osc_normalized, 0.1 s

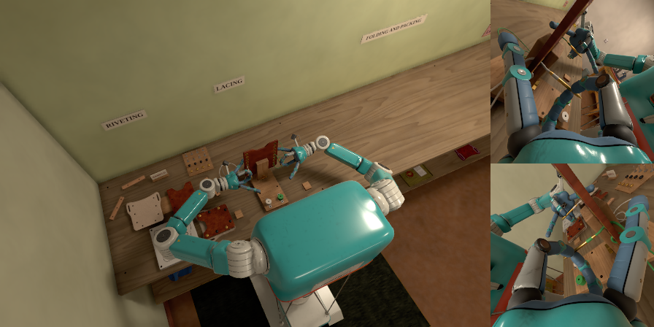R 421 -68 169, 0 99 -14, -1 -14 -99, 0, tips 0 -6 112, 90 0 114, 0 7 112, -89 0 114. L 421 77 170, 0 -99 -14, 1 -14 99, 1, tips 0 7 111, 89 0 115, 0 -7 111, -90 0 114. Base. Camera -244 330 1379, 51 -17 -84, -40 -92 -5

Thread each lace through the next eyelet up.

[0.014, -0.005, -0.002, 0.000, 0.000, 0.000, 1.00, 0.000, 0.000, 0.000, 0.000, 0.000, 0.000, 0.000, 0.000, 0.000, 0.000, 0.000, 0.000, 0.020, 0.010, -0.002, 0.000, 0.000, 0.000, 1.00, 0.000, 0.000, 0.000, 0.000, 0.000, 0.000, 0.000, 0.000, 0.000, 0.000, 0.000, 0.000, 0.000, 0.000, 0.000]
